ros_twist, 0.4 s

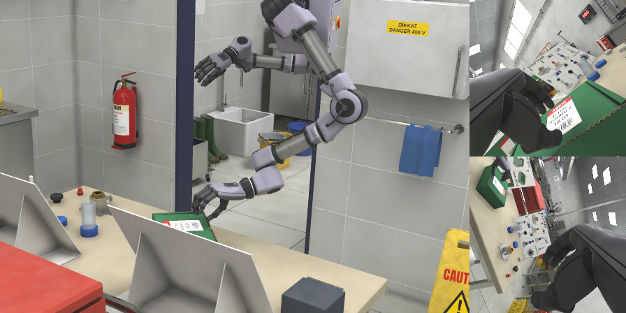R 416 -218 382, 61 27 -74, -7 95 29, 49, tips 15 15 124, 23 79 126, 5 79 125, -14 80 122, -35 80 109. L 209 390 115, 49 31 -81, -73 -36 -58, 34, tips 15 -22 124, 23 -71 126, 5 -71 125, -13 -72 121, -33 -72 109. Base. Camera -342 2070 857, 25 -92 -30, -96 -28 4

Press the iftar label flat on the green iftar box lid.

right_twist: {linear: {x: 0.000, y: 0.000, z: 0.000}, angular: {x: 0.00, y: 0.00, z: 0.00}}
right_gripper: {position: 0.049}
right_thumb: {thumb_x: 0.000, thumb_y: 0.000, thumb_z: 0.000}
right_index: {index_x: 0.000, index_y: 0.000, index_z: 0.000}
right_middle: {middle_x: 0.000, middle_y: 0.000, middle_z: 0.000}
right_ring: {ring_x: 0.000, ring_y: 0.000, ring_z: 0.000}
right_little: {little_x: 0.000, little_y: 0.000, little_z: 0.000}
left_twist: {linear: {x: 0.052, y: 0.012, z: -0.001}, angular: {x: -0.08, y: -0.07, z: 0.03}}
left_gripper: {position: 0.034}
left_thumb: {thumb_x: 0.000, thumb_y: 0.000, thumb_z: 0.000}
left_index: {index_x: 0.000, index_y: 0.000, index_z: 0.000}
left_middle: {middle_x: 0.000, middle_y: 0.000, middle_z: 0.000}
left_ring: {ring_x: 0.000, ring_y: 0.000, ring_z: 0.000}
left_little: {little_x: 0.000, little_y: 0.000, little_z: 0.000}
cmd_vel: {linear: {x: 0.000, y: 0.000}, angular: {z: 0.000}}
